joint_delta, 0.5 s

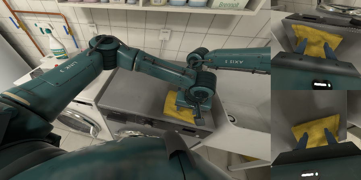R joints 104 20 -120 83 -77 73 62, 511 -120 59, 0 -13 -99, -6 -99 13, 56. L joints 90 -1 -99 92 75 -75 93, 411 -121 62, 24 -13 -96, 7 99 -11, 56. Torso joints 388. Base. Head 18 47. Camera 105 24 465, 65 21 -74, 31 -95 0

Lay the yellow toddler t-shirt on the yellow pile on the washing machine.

R459382523340560590456484 L491613508602483526508483 B500500500
